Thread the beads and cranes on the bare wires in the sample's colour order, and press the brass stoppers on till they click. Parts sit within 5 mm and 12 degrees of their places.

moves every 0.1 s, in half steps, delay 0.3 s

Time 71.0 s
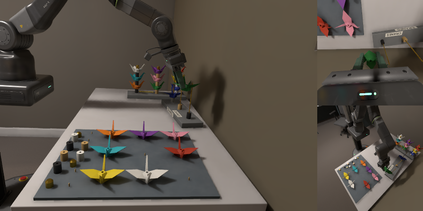C517 R526545469538592507482500598035e429440488

R504474608
R503482604500496500500
R502492593
R502500578
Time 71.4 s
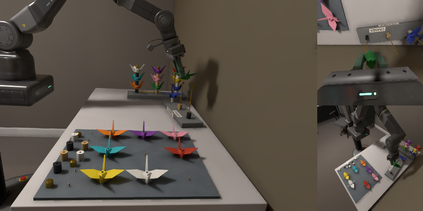C517 R527538491538592508479500598035e426437499

R501508554
R498512534
R498510516
R497508508
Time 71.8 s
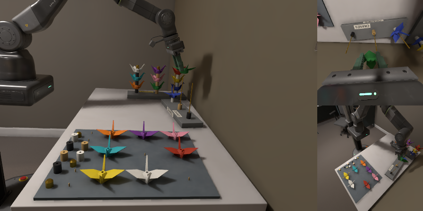C517 R528536511538592508478500598035e425437509

hold
hold
hold
hold
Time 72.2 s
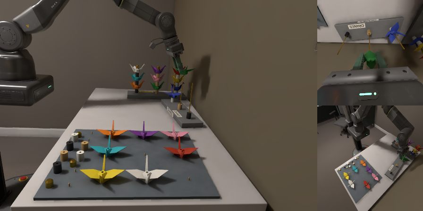C517 R529539517538592508478500598035e426438512

hold
R499500496
R499500494
hold
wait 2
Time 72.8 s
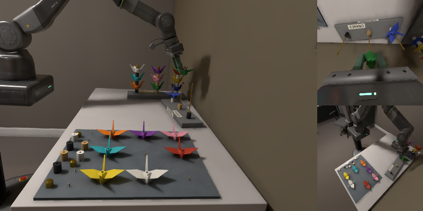C517 R529539516538592508478500597035e426438512

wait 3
R496504501
R496510501
R496512501
R498512500
R498514500
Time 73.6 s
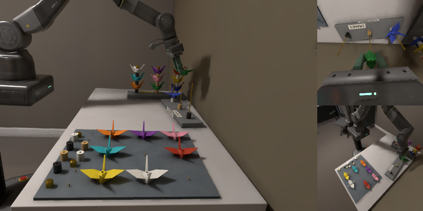C517 R528540516538592508478500597035e426438512

R498518498
R498526498
R498538500
R498552500
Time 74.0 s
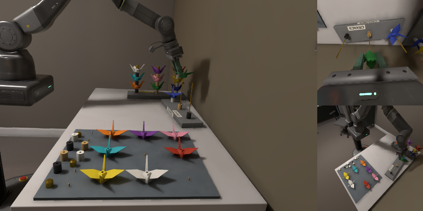C517 R528543516538592508478500597035e427440512

R498562500
R498570498
R498576498
R498574498
